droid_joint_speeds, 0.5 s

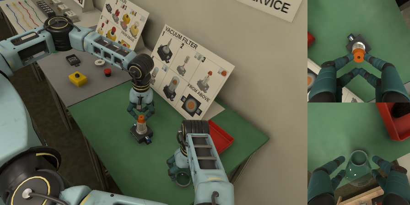R joints 100 60 -117 110 -91 72 -95, 443 -266 61, 0 0 -100, 80 -59 0, 61, tips 18 -39 131, 19 38 131, -19 39 131, -19 -39 131. L joints 94 14 -100 85 -85 81 -155, 474 -1 111, -1 0 -100, -71 70 0, 18, tips 18 17 131, 19 -17 131, -19 -5 127, -19 6 127. Torso joints 726. Base. Camera 105 -465 762, 48 52 -71, 75 -66 2

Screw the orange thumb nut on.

[-0.01, -0.01, 0.00, -0.01, 0.00, -0.01, 0.00, 0.45, 0.000, 0.000, 0.000, 0.000, 0.000, 0.000, 0.000, 0.000, 0.000, 0.000, 0.000, 0.000, 0.04, 0.09, -0.06, 0.17, 0.02, -0.06, 1.74, 0.69, 0.000, 0.028, 0.004, 0.000, -0.039, 0.007, 0.000, -0.044, 0.011, 0.000, 0.042, 0.011, 0.004, 0.000, 0.000, 0.000]
